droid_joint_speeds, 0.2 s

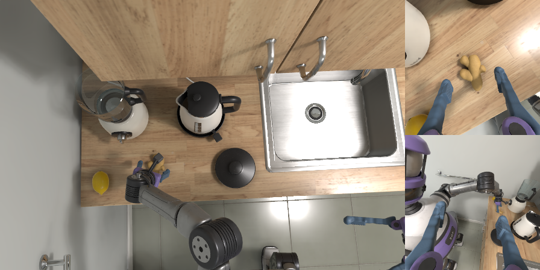R joints 91 25 -25 100 -56 87 9, 329 -68 544, -19 89 -41, 97 10 -22, 100. L joints 118 -10 139 96 85 48 -100, 547 407 59, 32 -10 -94, -35 -94 -3, 85. Torso joints 287. Camera 456 246 1247, 17 -2 -99, -5 -100 1

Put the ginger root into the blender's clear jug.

[-0.01, 0.00, 0.00, 0.01, 0.00, 0.00, 0.00, 0.00, -0.40, -0.04, -0.07, -0.23, 0.35, 0.04, -0.09, 0.15, 0.003]
